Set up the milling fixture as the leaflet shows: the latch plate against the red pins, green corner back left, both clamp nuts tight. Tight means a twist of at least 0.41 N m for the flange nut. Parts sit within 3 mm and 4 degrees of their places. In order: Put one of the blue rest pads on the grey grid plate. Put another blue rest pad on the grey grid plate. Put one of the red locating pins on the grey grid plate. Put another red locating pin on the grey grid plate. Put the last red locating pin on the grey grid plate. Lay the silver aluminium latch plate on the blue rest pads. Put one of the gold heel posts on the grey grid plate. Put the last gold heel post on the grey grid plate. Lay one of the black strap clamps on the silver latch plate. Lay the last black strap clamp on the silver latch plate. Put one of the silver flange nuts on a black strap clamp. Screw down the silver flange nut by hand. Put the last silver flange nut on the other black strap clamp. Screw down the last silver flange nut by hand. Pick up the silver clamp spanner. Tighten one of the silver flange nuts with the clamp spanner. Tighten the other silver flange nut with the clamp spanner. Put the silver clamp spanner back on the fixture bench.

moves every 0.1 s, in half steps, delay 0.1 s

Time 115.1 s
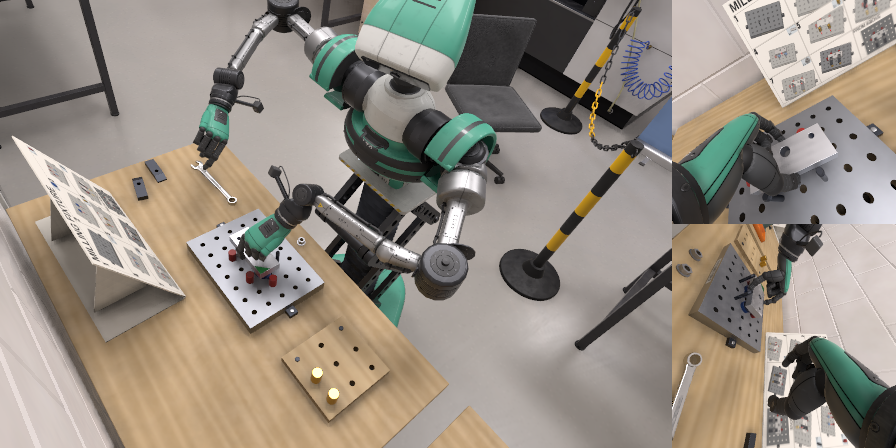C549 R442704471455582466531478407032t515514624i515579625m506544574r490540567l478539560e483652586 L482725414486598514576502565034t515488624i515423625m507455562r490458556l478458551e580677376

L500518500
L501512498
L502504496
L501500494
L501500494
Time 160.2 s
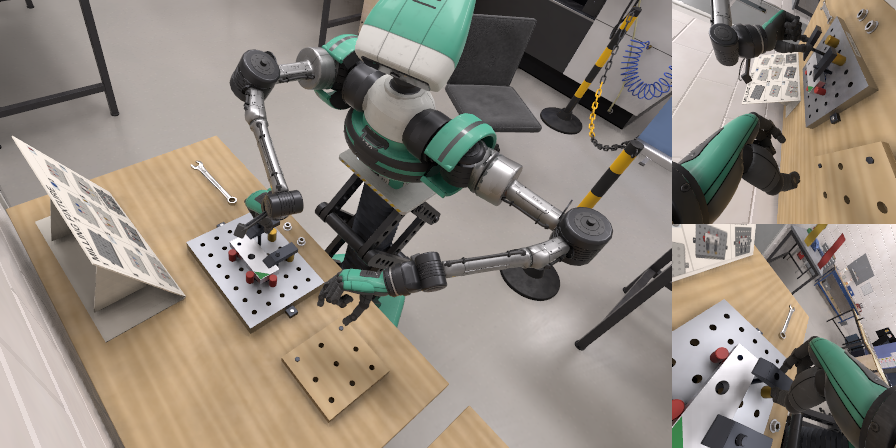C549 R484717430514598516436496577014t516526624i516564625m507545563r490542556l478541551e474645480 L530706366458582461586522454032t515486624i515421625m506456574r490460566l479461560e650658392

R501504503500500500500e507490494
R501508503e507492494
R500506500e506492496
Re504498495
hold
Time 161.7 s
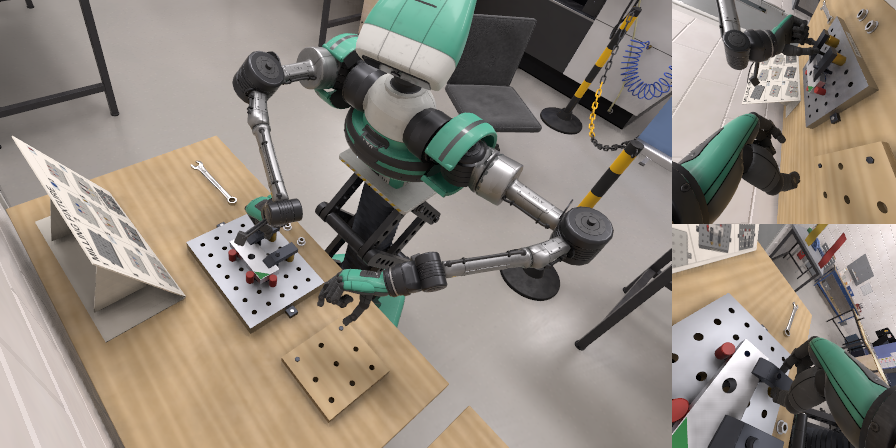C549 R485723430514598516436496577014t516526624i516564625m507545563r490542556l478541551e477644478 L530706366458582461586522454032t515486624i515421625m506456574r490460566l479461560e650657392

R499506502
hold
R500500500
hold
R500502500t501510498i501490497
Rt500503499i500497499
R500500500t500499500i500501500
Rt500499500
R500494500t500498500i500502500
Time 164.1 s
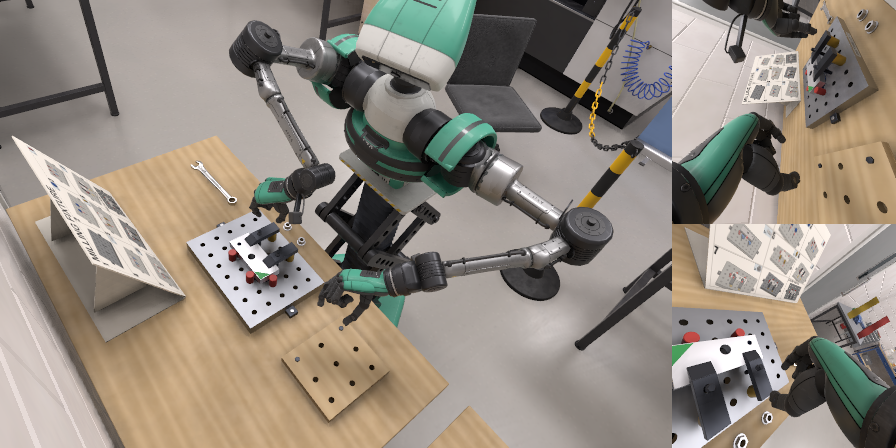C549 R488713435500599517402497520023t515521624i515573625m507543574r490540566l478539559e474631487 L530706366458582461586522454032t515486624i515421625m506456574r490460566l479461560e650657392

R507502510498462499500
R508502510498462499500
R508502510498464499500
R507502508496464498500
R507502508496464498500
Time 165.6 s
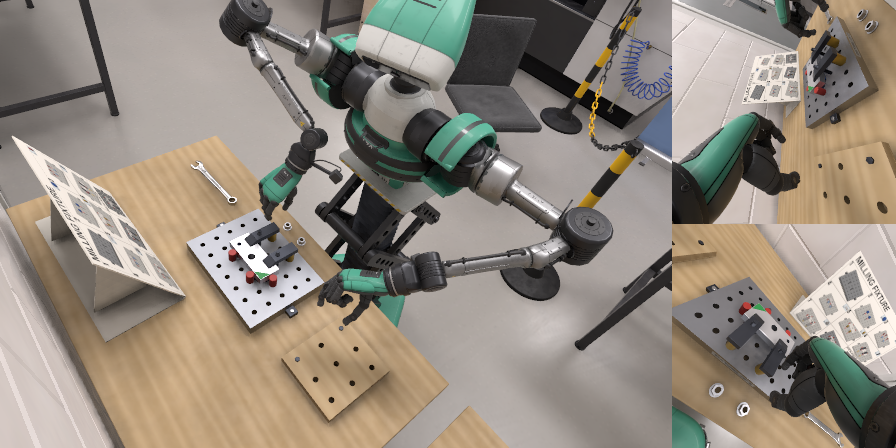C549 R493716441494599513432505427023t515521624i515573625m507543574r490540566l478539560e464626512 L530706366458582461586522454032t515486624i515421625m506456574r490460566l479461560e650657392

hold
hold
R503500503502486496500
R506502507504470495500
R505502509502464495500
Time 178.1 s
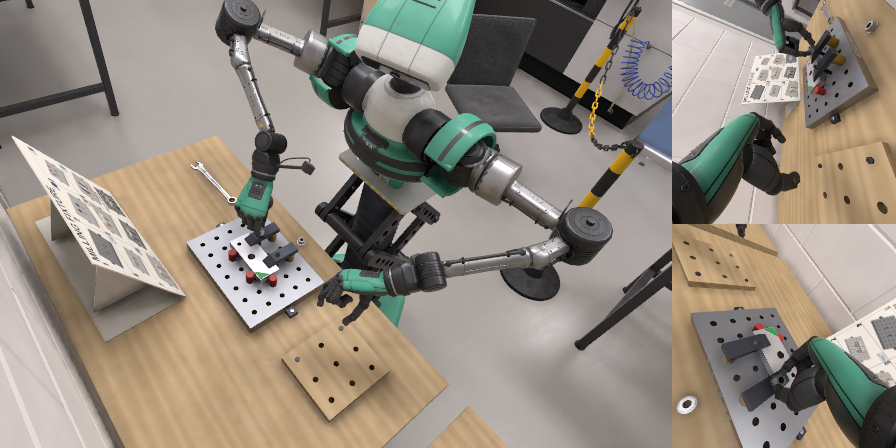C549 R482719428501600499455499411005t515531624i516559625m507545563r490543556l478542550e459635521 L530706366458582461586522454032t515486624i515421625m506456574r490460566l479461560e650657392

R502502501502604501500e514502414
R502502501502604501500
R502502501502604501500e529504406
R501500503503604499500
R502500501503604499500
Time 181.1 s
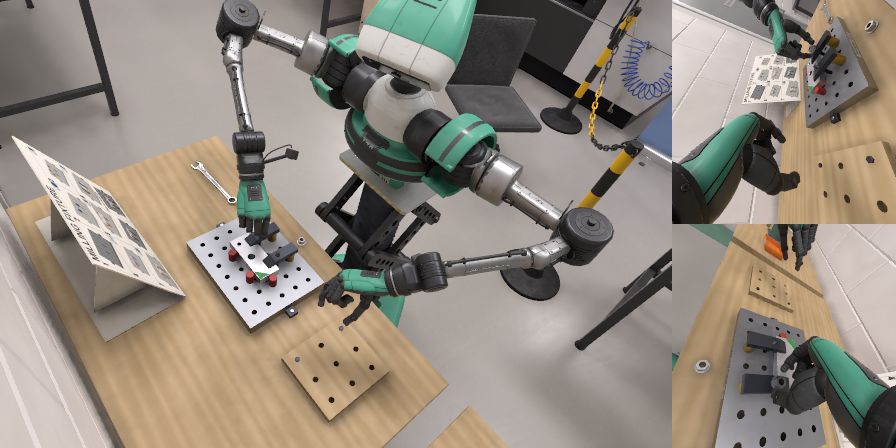C549 R483719428500600499529499404016t515525624i515569625m506544574r490540566l478539559e458637526 L530706365458582461586522454032t515486624i515421625m506456574r490460566l479461560e650657392

R497498501498432499500
R502500501500418500500
R502500501499406502500e499542449
R503500499497400501500
R501500498500398500500
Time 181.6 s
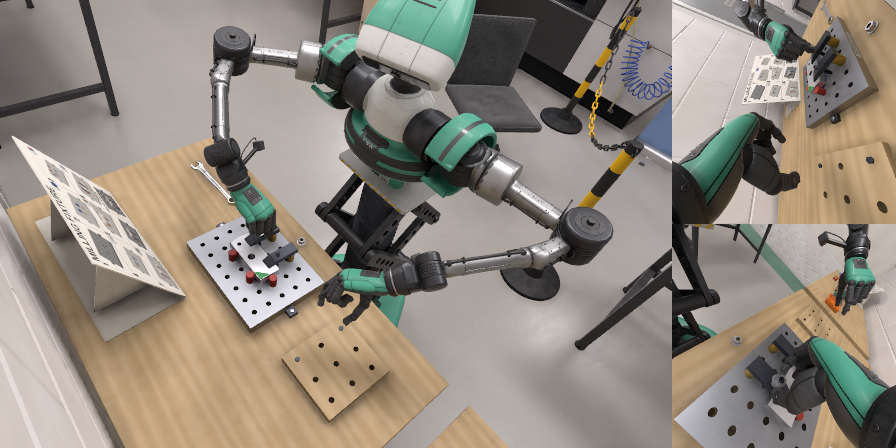C549 R483719429500600499590499456016t515525624i515569625m506544574r490540566l478539559e455655518 L530706365458582461586522454032t515486624i515421625m506456574r490460566l479461560e650657392

R501502503502396501500e519518408
R499500502499396502500
R500500500499396502500e534500410
R500500500501396503500
R500498500500396504500e541494420
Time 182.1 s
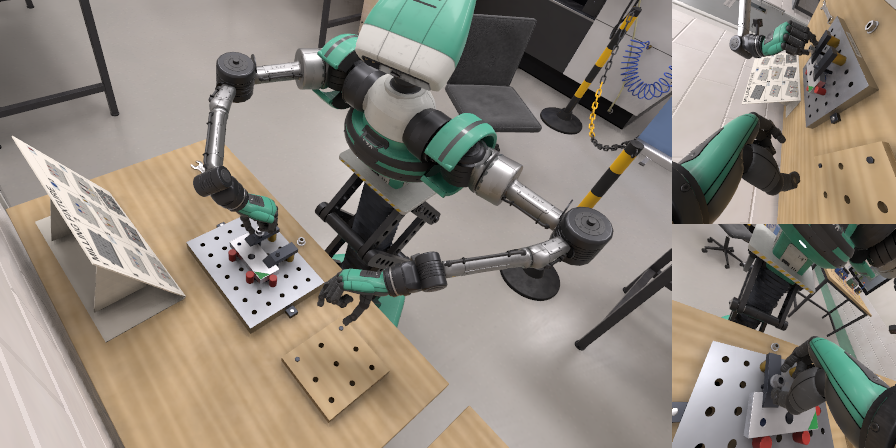C549 R483719429502600498592499540016t515525624i515569625m506544574r490540566l478539559e460659499 L530706365458582461586522454032t515486624i515421625m506456574r490460566l479461560e650657392

R500500500500414504500
R498500499502454505500
R497500501
hold
hold
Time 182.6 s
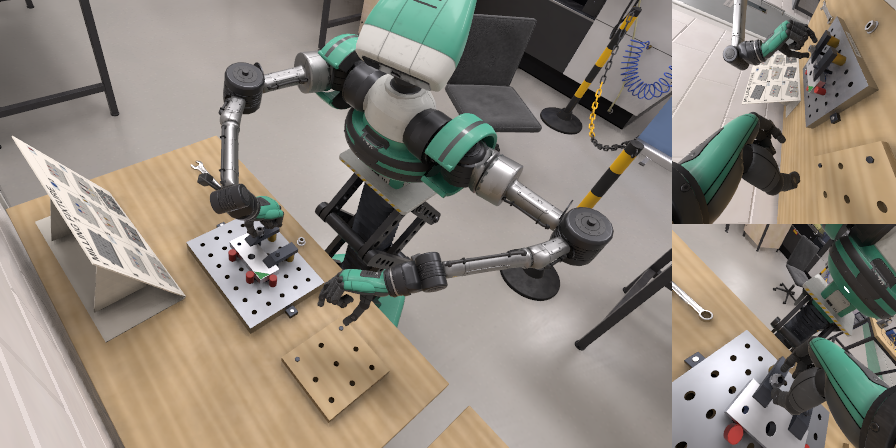C549 R483719429501600499562500578016t515525624i515569625m506544574r490540566l478539559e466658488 L530706365458582461586522454032t515486624i515421625m506456574r490460566l479461560e650657392

hold
R496500498499502502500t500501500
R495500498500506500500t500504500i500496500
R495500498500508500500
R498500499500510500500t500503500
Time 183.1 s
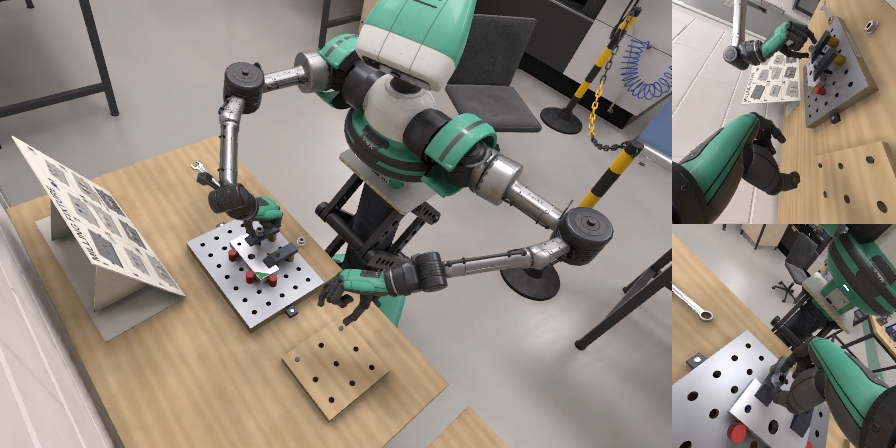C549 R482719428500600499565500576012t515528624i515566625m506544574r490540566l478539559e466658488 L530706365458582461586522454032t515486624i515421625m506456574r490460566l479461560e650657392

R500500500500520500500t500503500i500496500
R500500500500532500500t500503500i500496500e489496519
R500500500498560499500i500496500
R500500500498588499500t500503500i500501500e466500561
R499500502501602498500t500503501
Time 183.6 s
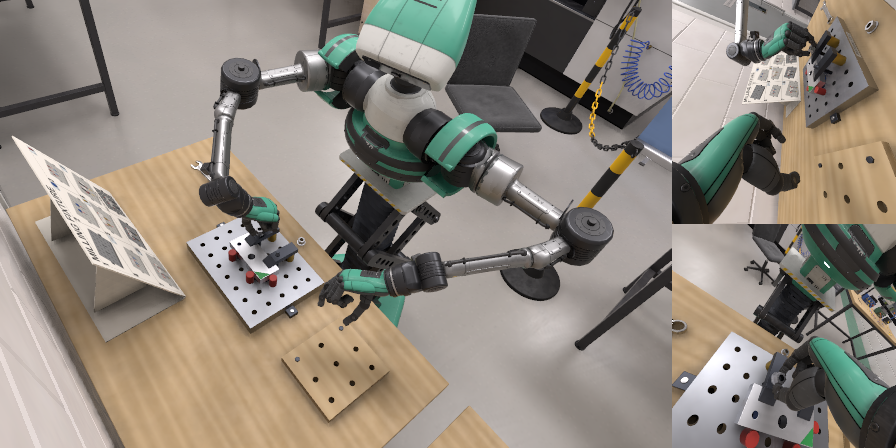C549 R483720428500600499592501540007t515532624i515564626m506544574r490540566l478539559e462658496 L530706365458582461586522454032t515486624i515421625m506456574r490460566l479461560e650657392

R498498499501604498500e466498586
R500500500499604497500t501502499i501494499
R500500500498604499500t501506498i501490498m500500497r500500498l501500498e478482593
R500500500498604499500t501508497i501489497r500500497
R500498500498602499500t501508497i501490497m500500497l501500497e493462578
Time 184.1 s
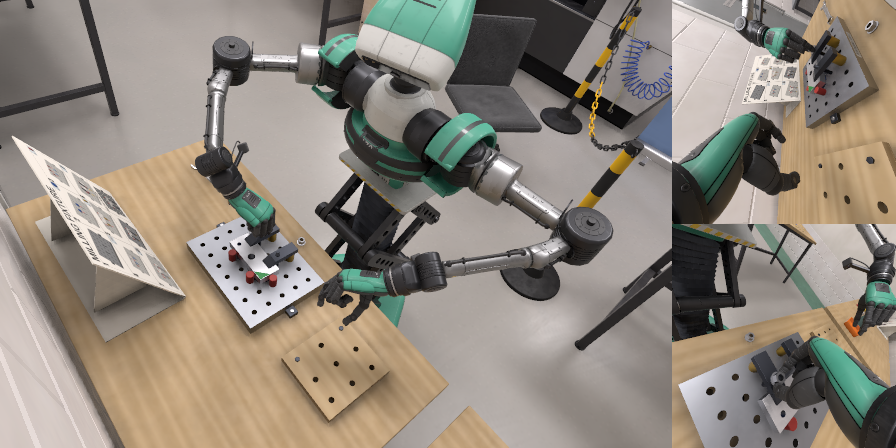C549 R482720428499600500590501457005t515533624i516562625m506544573r490540565l479539558e455657514 L530706365458582461586522454032t515486624i515421625m506456574r490460566l479461560e650657392

R500500500499592497500t502511497i502489497m500500497r500500497
R498500499499580497500m500500497r500500497l500500498e506440536
R498500499498572499500m500500497l500500498
R500500500500566500500m500500497r500500497l500500498
R500500500500560500500e516446494
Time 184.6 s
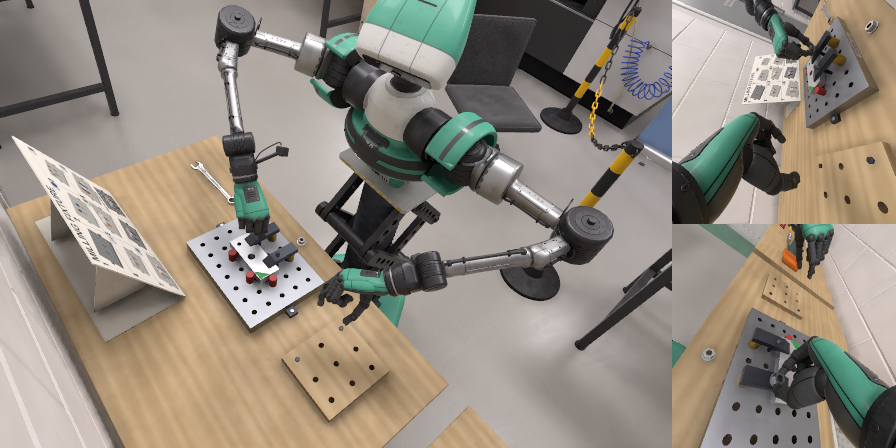C549 R482720428500600499534499406005t515533624i516560625m507544568r490540561l479540555e456643527 L530706366458582461586522454032t515486624i515421625m506456574r490460566l479461560e650657392

R500502500500558500500t502511497i501491497m500500497r500501497l500501498e510472493
R500502500500562500500
R498500499503570499500m500500497l500501498
R499500497500578500500m500501498r499501499
R499502497500588500500e502506452
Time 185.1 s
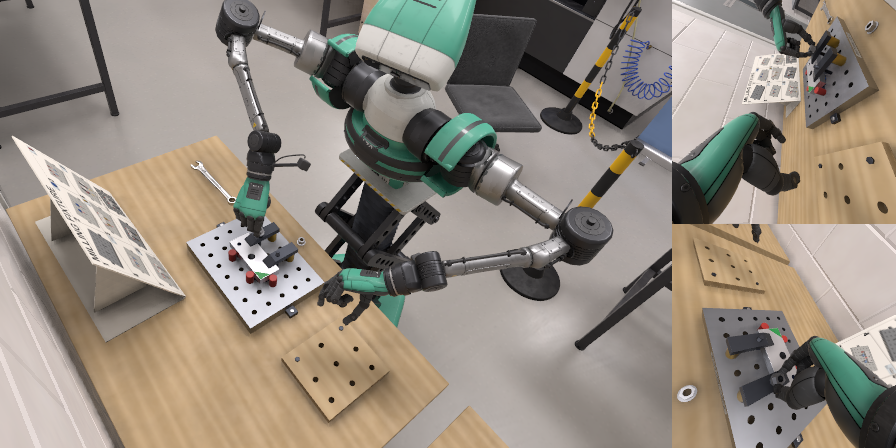C549 R482720428501600500476500403005t514533624i516560625m507544564r491541557l478541552e458636525 L530706366458582461586522454032t515486624i515421625m506456574r490460566l479461560e650657392

R497502497500598500500
R497500497502604501500t505511497m500500499r500501499l500501499e515502413
R497500497502606501500
R499500497502606501500i501493498r500501499e527508407
R499500497502606501500
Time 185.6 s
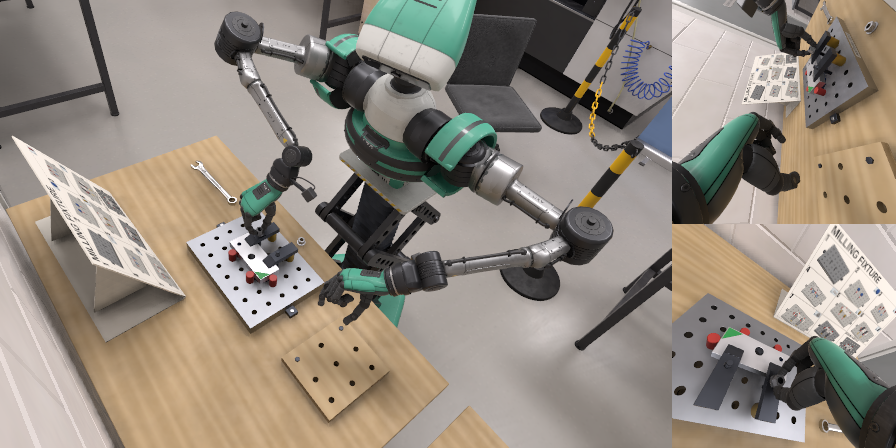C549 R482720429501600498409500459006t512531624i516558625m507545563r490542556l478542551e460638508 L530706366458582461586522454032t515486624i515421625m506456574r490460566l479461560e650657392

R499500497502604501500e535520417
R499500497503600499500t507514496i500495498r500501500
R499500497503566499500
R497500497503528499500t508513496
hold
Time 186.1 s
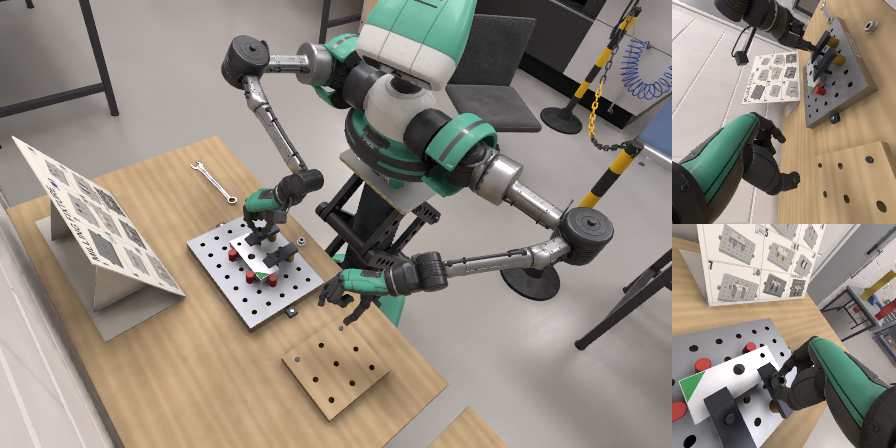C549 R482720429500600498406501534006t512532624i516559625m507545562r490543556l478542551e467643490 L530706365458582461586522454032t515486624i515421625m506456574r490460566l479461560e650657392

hold
R500498500502496501500t506510498i501495499
R503498499502492501500t501504499i500498499
R501498498503480499500t498500500i500500499
R501498498501462498500t498498500i500501500
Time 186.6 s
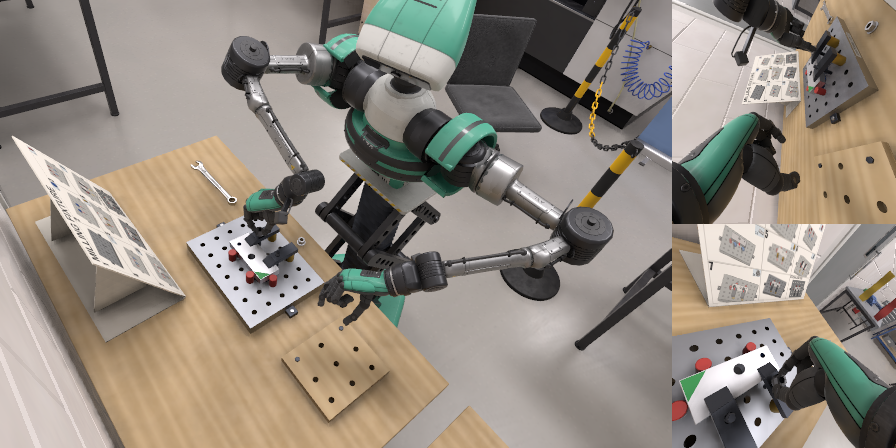C549 R482720428500600499404500528007t514531624i516560625m507545562r490543556l478542551e467642490 L530706365458582461586522454032t515486624i515421625m506456574r490460566l479461560e650657392

R500498500500434500500t499498500i500501500e485476539
R502500501500408500500t500497500i500502500
R502500501500396500500t500495500i500504500m500500501r500499501l500500501
R501500503500392500500t501496500i499505501m500499505r500498503l500498504e471488590
R499500502500392500500t501498500i499504501m500499504r500497505l500499503
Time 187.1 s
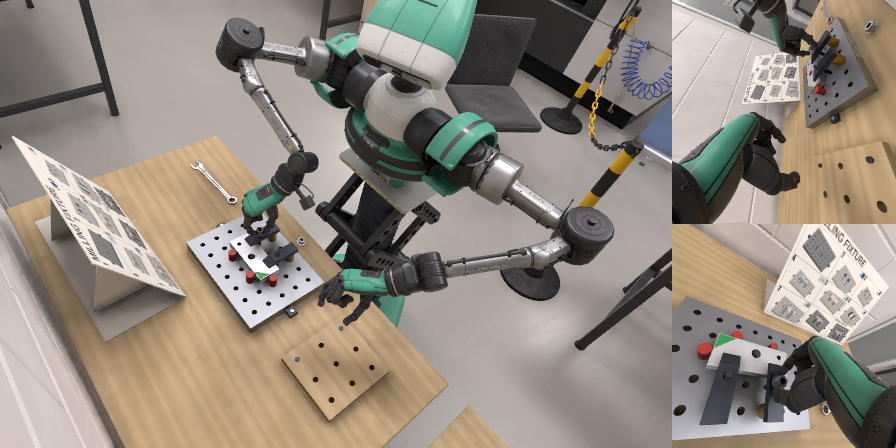C549 R482720428500600499409500458013t513526624i516563625m507545563r490543557l478542551e462639502 L530706366458582461586522454032t515486624i515421625m506456574r490460566l479461560e650657392

R500500500500394500500t502500500i500503500m500499507r500498506l501498505e477502595
R500498500497396501500r500500504l501500503e487500582
R502500501498400499500t501501500i500501500m500500503r500500504l500500503
R502500501498416499500m499500502r500500502l500500502e504480535
R500498500498434499500m499499503r500500502
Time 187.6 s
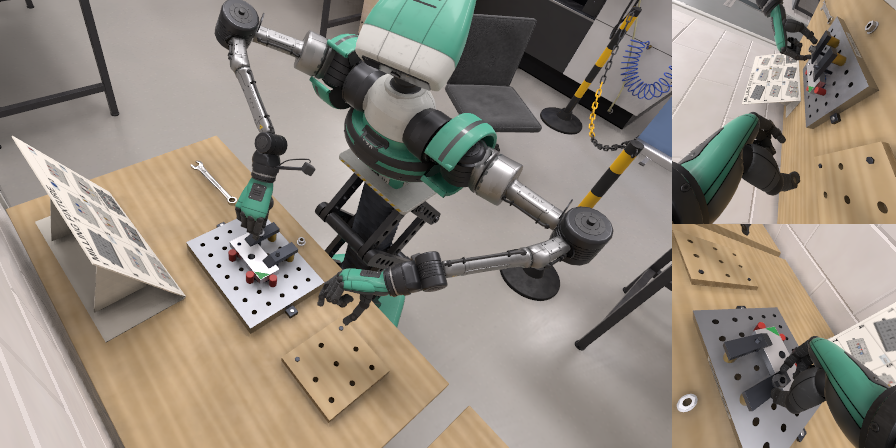C549 R483720428500600500481500402015t515525624i515568625m507544570r490540564l478540557e458637523 L530706366458582461586522454032t515486624i515421625m506456574r490460566l479461560e650657392

R498498499498442499500m500500502r500500502l500500501
R499498497500444500500m500500502l501500501e488532512
R500498500500442500500m500501502
R501500503500438500500
R499500502498436499500l500499501
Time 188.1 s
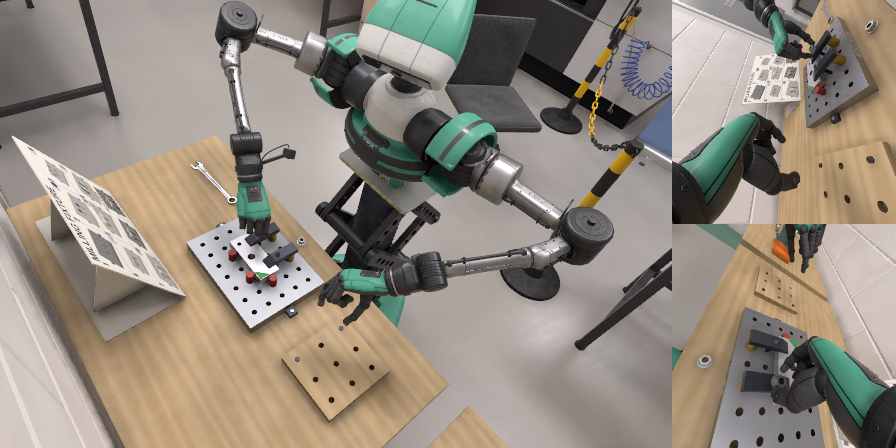C549 R483720428499600500535500406015t515526624i515568625m506543574r490540566l479540559e457640526 L530706366458582461586522454032t515486624i515421625m506456574r490460566l479461560e650657392

R500498500498426499500
R502498501500408500500e496554456
R502500501500396500500
R500500500500392500500e510530419
R500500500500392500500
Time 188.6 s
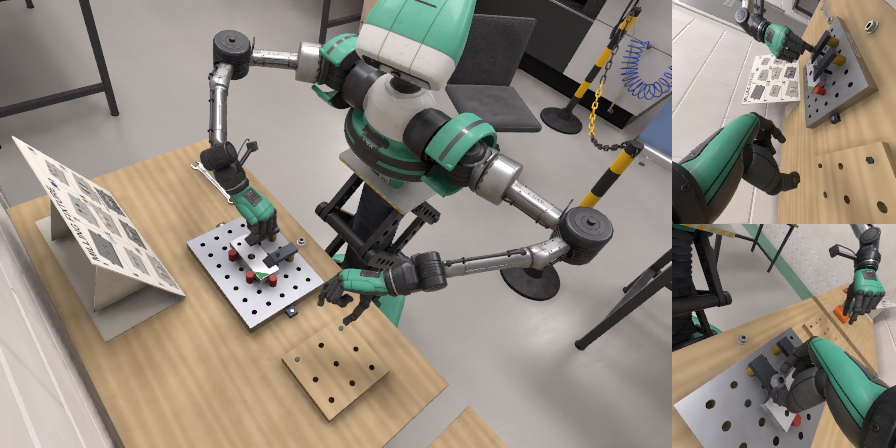C549 R483720429500600499595499469015t515526624i515568625m506544574r490540566l479539560e455656514 L530706366458582461586522454032t515486624i515421625m506456574r490460566l479461560e650657392

R500498500499392502500e527508407
R501500503501392503500
R499500502500392504500e538498410
R500502500500392504500
R498500499500392504500e542488431
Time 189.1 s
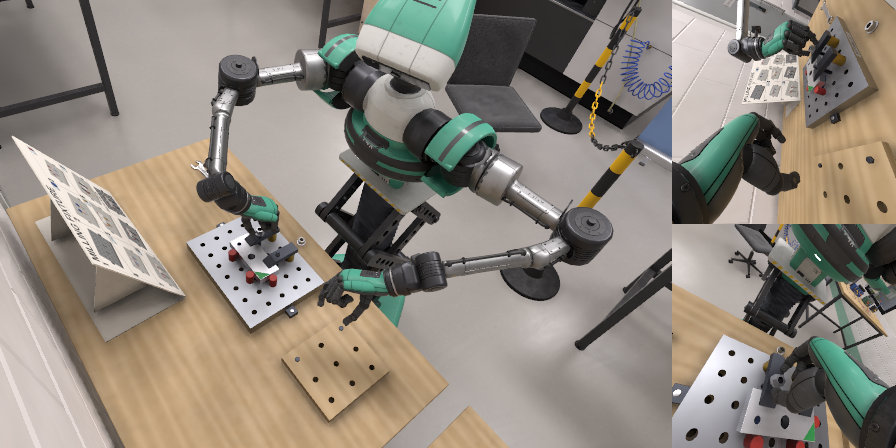C549 R483720429501600498578500563015t515526624i515568625m506544574r490540566l479539560e464658492 L530706366458582461586522454032t515486624i515421625m506456574r490460566l479461560e650658392

R498498499503420503500
R497498501502462505500
hold
hold
hold
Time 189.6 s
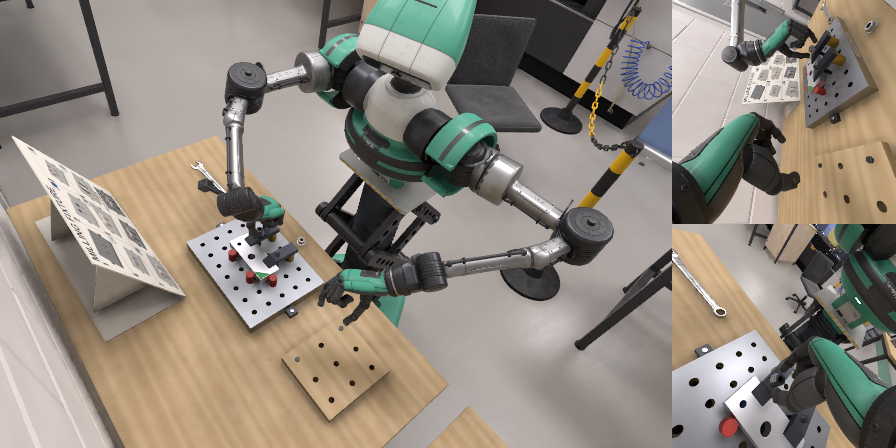C549 R483720429500600499550501587015t515526624i515568625m506544574r490540566l479539560e468657486 L530706366458582461586522454032t515486624i515421625m506456574r490460566l479461560e650657392

hold
R498500499500502500500t500504500i500496500
R496500498500506500500t500505500i500495500
R496500498500508500500t500505500i500495500
R498498499500510500500t500505500i500495500
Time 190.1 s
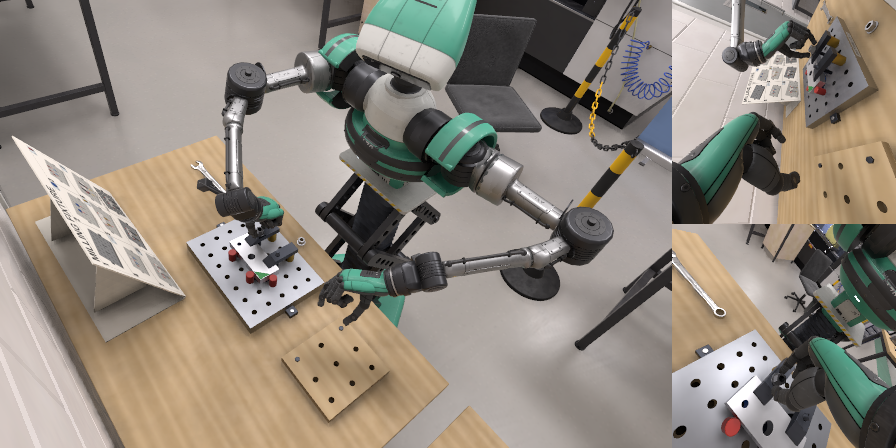C549 R483720429500600499552501585010t515530624i515564626m506544574r490540566l479539560e468657486 L530706366458582461586522454032t515486624i515421625m506456574r490460566l479461560e650657392

R500498500500520500500t500504500
R500500500500534500500t500504500i500499500
R500500500500562500500e478502534
R500500500500590500500t500506498i501491498m500500499r500500499l500500499
R500500500499604497500t501512496i502484495m500500497r500500497l501501498e460500574
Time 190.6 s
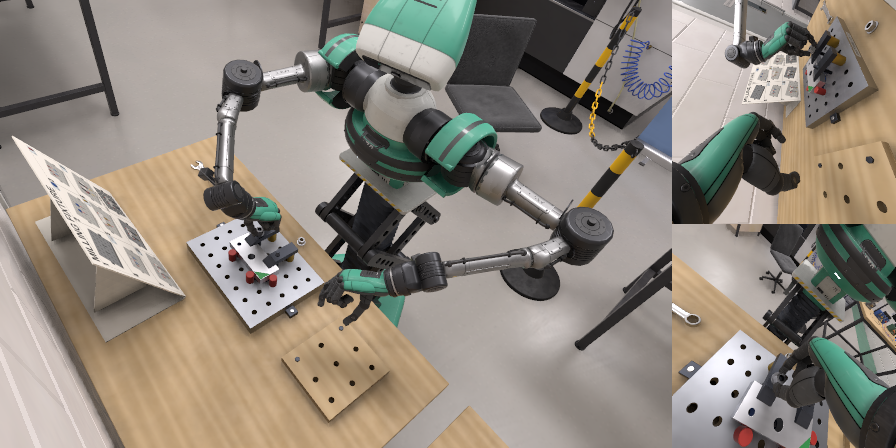C549 R483720428499600499585501553005t514534625i515563626m506544574r490540566l479539559e463658493 L530706365458582461586522454032t515486624i515421625m506456574r490460566l479461560e650657392

R500500500499606497500t502516494i503480493l501500497
R500500500499608497500m500500497r500500497l501501497e465492596
R500500500499608497500m500500497r500500497
R498500499498608499500t503516494m500500497r500500497l500500498
R498500499498606499500i503483494m500500497r500500497l500500498e489470583
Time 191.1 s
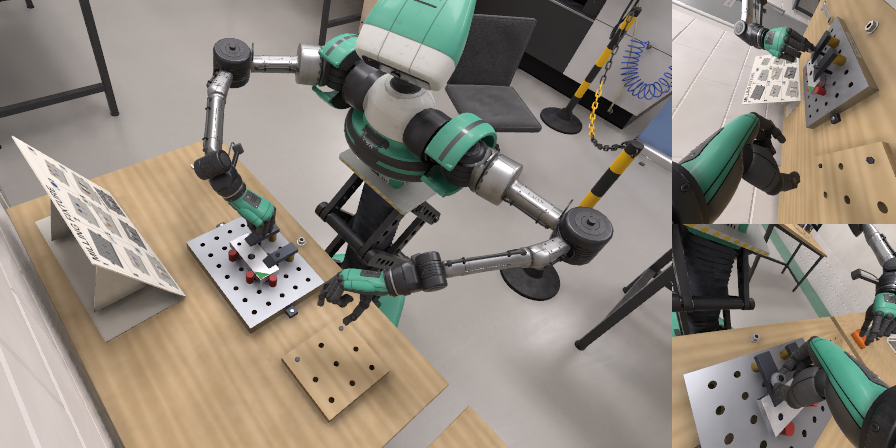C549 R482720428500600500591500457004t515534624i515561625m506544569r490540562l479540555e455656517 L530706366458582461586522454032t515486624i515421625m506456574r490460566l479461560e650657392

R499500497499596497500
R501500498499588497500m500500497r500500497l500501498e504442544
R499502497500580500500
R499502497500568500500m500500497r500501498l500501498e518424499
R498502499501558498500
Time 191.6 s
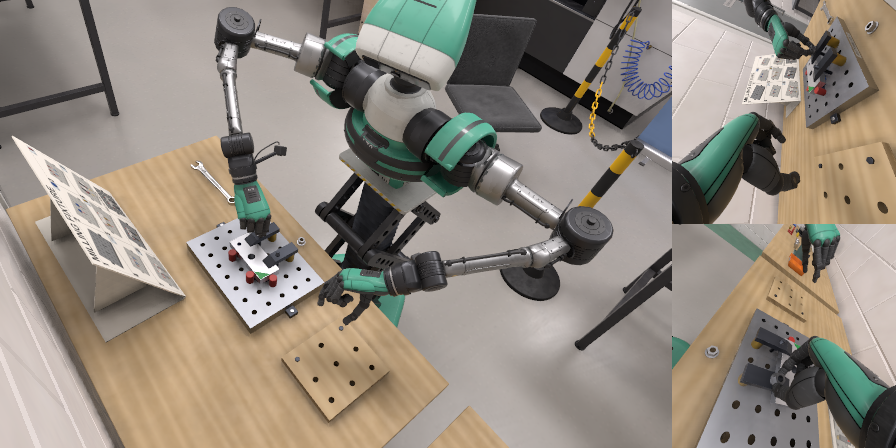C549 R482720428500600499534499406004t516533624i516559625m506544566r490540558l479541552e457640526 L530706366458582461586522454032t515486624i515421625m506456574r490460566l479461560e650657392

R498502499501556498500t501518494i502485494m500500497r499501499e512464492
R500502500500562500500e500502500
R498502499500568500500m500501498r500501499l500501499
R496502498500574500500
R497502497500586500500
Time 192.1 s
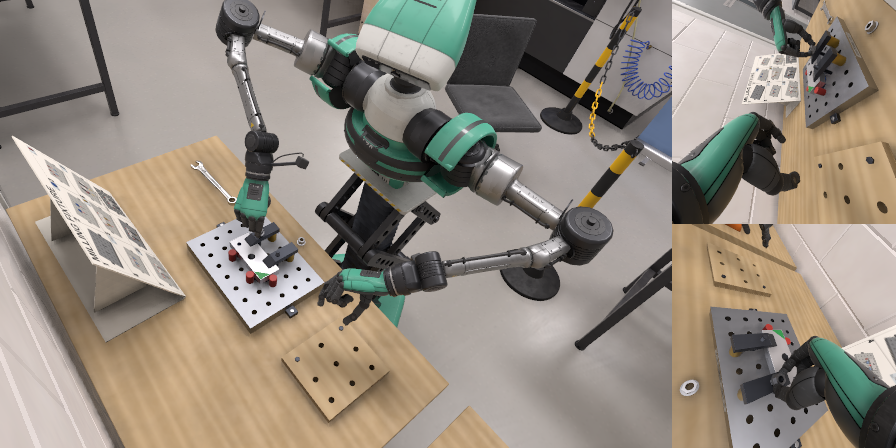C549 R482720428501600499477499403005t514533624i516559625m507545562r490542557l478542551e458637525 L530706366458582461586522454032t515486624i515421625m506456574r490460566l479461560e650657392

R495502496500600500500t503518494r499501499e505508436
R495502498502606501500
R496502498502608501500i502486495e521500404
R496502498502610501500
R496500498502610501500e532512405
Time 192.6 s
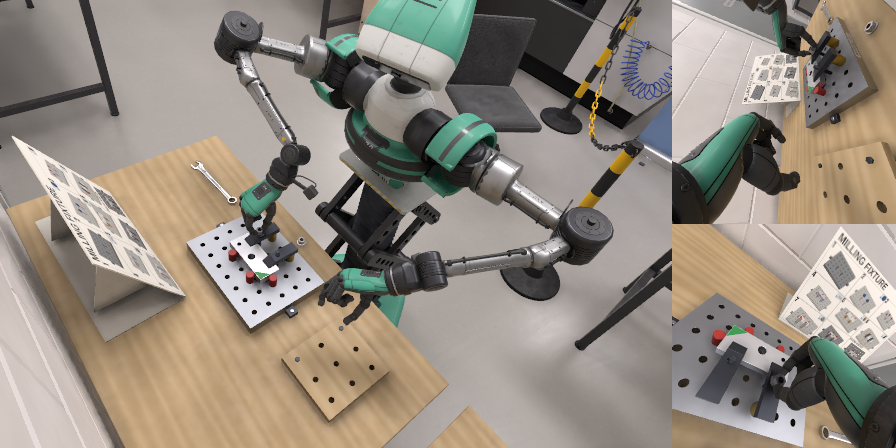C549 R482720429501600498407500462005t513532624i516558625m507545562r489542556l478542551e461639505 L530706366458582461586522454032t515486624i515421625m506456574r490460566l479461560e650657392

R496500498503608499500
R496500498503606499500t506519494i502488496r500501500
R498500499504578500500
R498500499504536502500
hold
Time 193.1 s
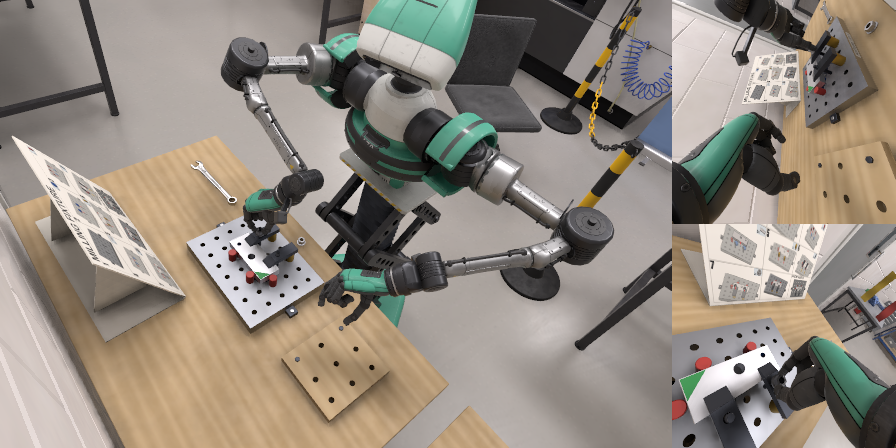C549 R482720429500600499406500534005t512532624i516559625m507545562r490543556l478542551e467644490 L530706366458582461586522454032t515486624i515421625m506456574r490460566l479461560e650657392

R496500498
R496500498501500498500t507518495i502489496
R499498497501498498500t503508498i501495498
R503498499501494498500t500499500i500501500
R503498499500484500500e500488504
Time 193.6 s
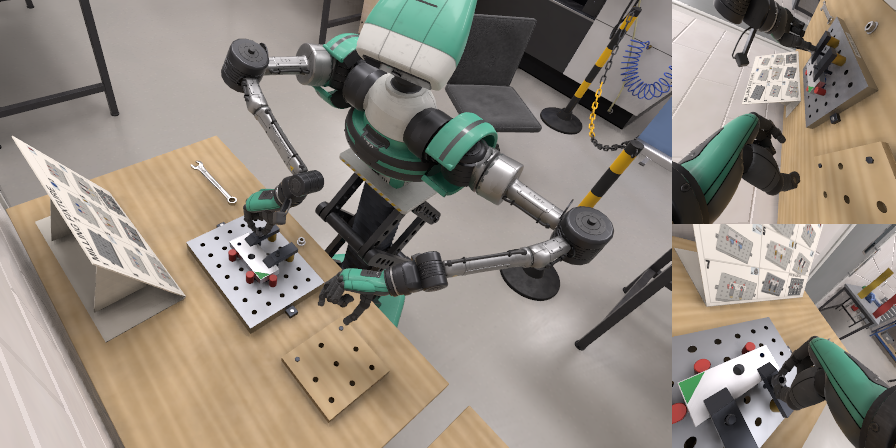C549 R482720429500600498406500533006t513532624i516559625m507545562r490543556l478542551e467645490 L530706366458582461586522454032t515486624i515421625m506456574r490460566l479461560e650657392

R503498499502470501500t500498500i500501500
R503498499502442501500t500498500i500501500
R500498500500414500500t500496500i500503500e476476557
R499500502500398500500t501496500i499506500m500499505r500498503l500498504
R500500500500392500500t502497500i499506500m500499504r500499503l500499503
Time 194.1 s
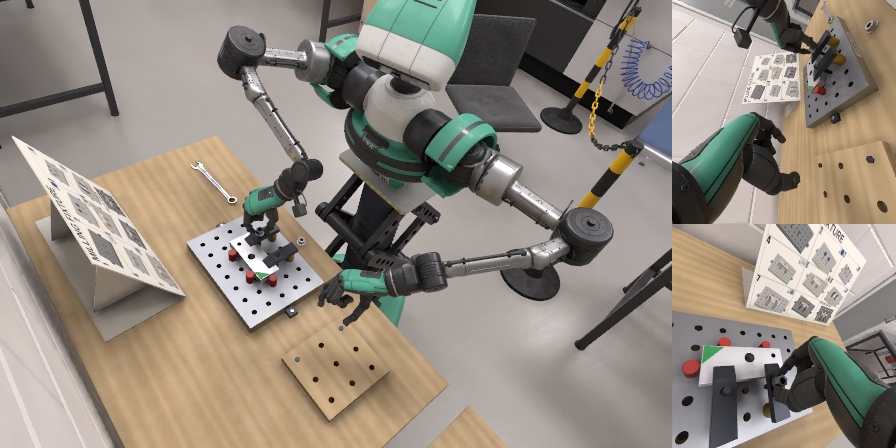C549 R482720428500600499404500473013t512527624i516564625m507545563r490543557l478541552e463639501 L530706365458582461586522454032t515486624i515421625m506456574r490460566l479461560e650657392

R500500500500390500500m500499507r500498507l501498506e473492595
R500500500500392500500i500501500m500500503r500500504l501500503
R502500501498396499500t501500500m500498505r500500504l500500503e485500587
R502500501498398499500m500499504r500500502l500500502
R501500503498410499500r500500502e503480543
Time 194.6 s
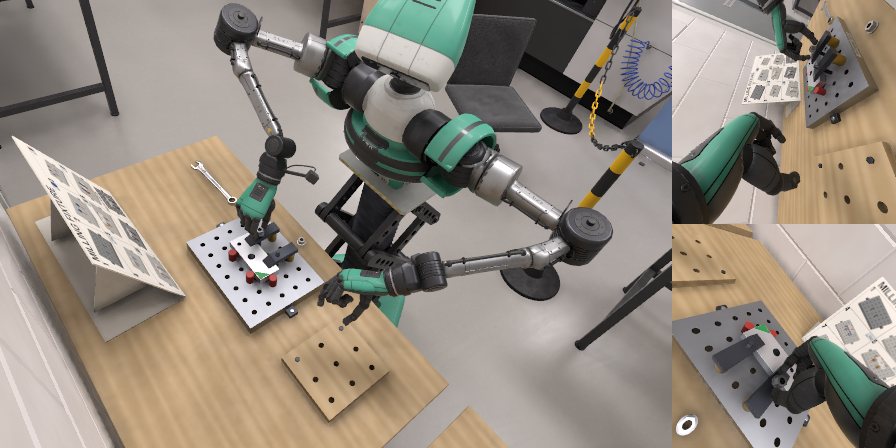C549 R483720428500600500470500405015t515526624i515568625m507542571r490541564l478540557e457638523 L530706366458582461586522454032t515486624i515421625m506456574r490460566l479461560e650657392

R500498500498428499500
R501498498498440499500m500501502r500500501l501500501
R499498497498442499500r500499501e492520512
R498498499498442499500
R499498502500438500500r500499501l500499501
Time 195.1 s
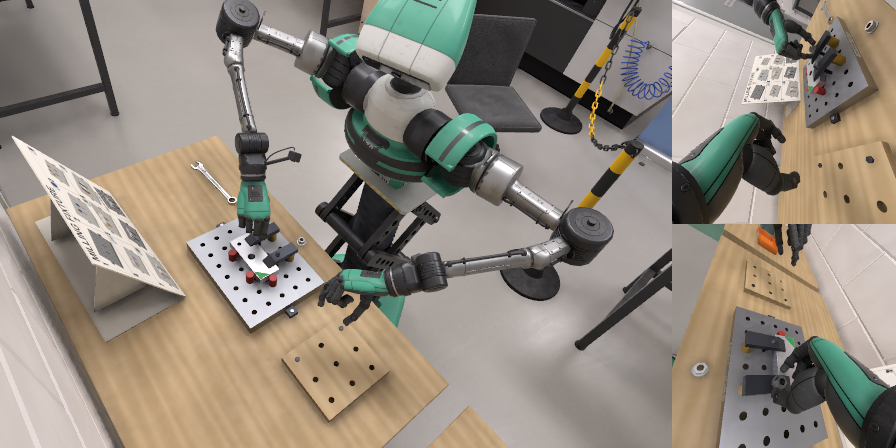C549 R483720428500600499528499404015t515526624i515568625m507543574r490541565l479540559e457639526 L530706365458582461586522454032t515486624i515421625m506456574r490460566l479461560e650657392

R501500503500436500500
R502498501500428500500
R502500501500412500500
R500500500498398499500e501546439
R499500502498392499500
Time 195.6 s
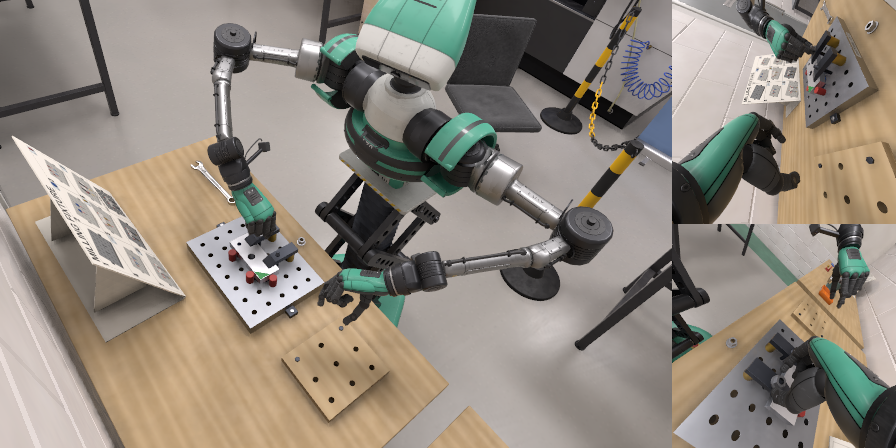C549 R483720429500600499586499449015t515526624i515568625m507543574r490540566l478539560e455655519 L530706366458582461586522454032t515486624i515421625m506456574r490460566l479461560e650657392

R500498500499390502500e518522407
R502500501501392503500
R502500501501392503500e534504401
R499500502501390503500
R497500501500390504500e542492416
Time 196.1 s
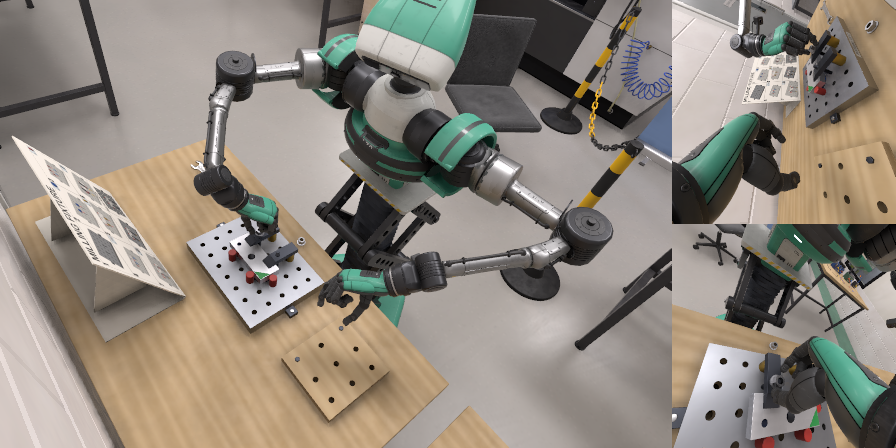C549 R484720429501600498594499535015t515526624i515568625m507543574r490540566l478539560e460658500 L530706365458582461586522454032t515486624i515421625m506456574r490460566l479461560e650657392

R499500502500392504500
R498498499500408504500
R498498499500448504500e519490471
hold
R497500501501498503500
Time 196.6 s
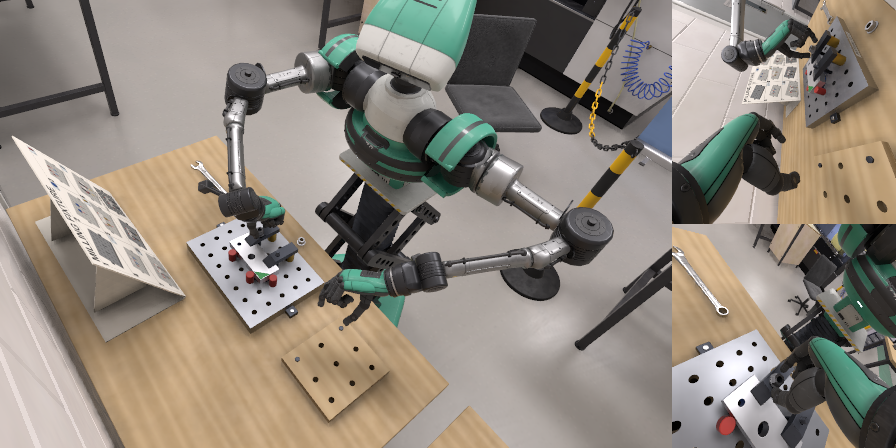C549 R483719429501600498546501589015t515526624i515568625m507543574r490540566l478539560e468657485 L530706365458582461586522454032t515486624i515421625m506456574r490460566l479461560e650657392

hold
R500500500
Rt500504500i500496500
R498500499500504500500t500505500i500495500
R495500498500506500500i500495500
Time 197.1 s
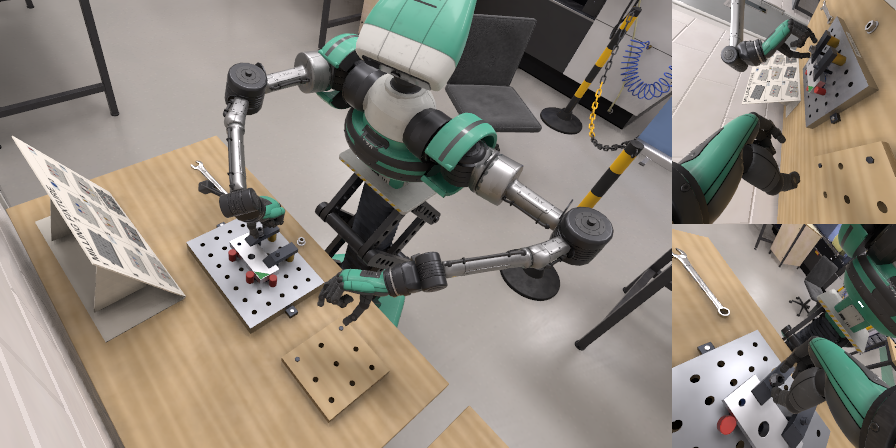C549 R483720429501600499547501588011t515529624i515565625m507543574r490540566l478539560e468657485 L530706365458582461586522454032t515486624i515421625m506456574r490460566l479461560e650657392

R496500498500508500500t500504500i500495500
R500500500500514500500t500504500i500495500
R500500500500522500500t500504500i500499500
R500500500500540500500t500499500i500498499
R500500500500572500500t501506498i501491497m500500499r500500499l501500499e475502537
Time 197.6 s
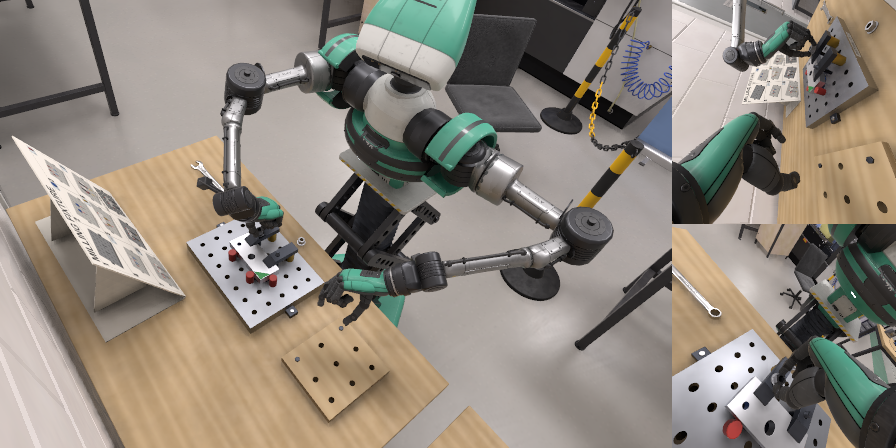C549 R483720428500600499563501578006t515532625i515562626m507543574r490540566l478539560e467658487 L530706366458582461586522454032t515486624i515421625m506456574r490460566l479461560e650657392

R499500502500598500500t502513496i503484495m500500497r500500497l501500497
R497500501500608500500t503520493i504479492e459498580
R498500499499608497500m500500497r500500497l501500497
R498500499499608497500m500500497r500500497l501501497e466494594
R498500499499608497500m500500497
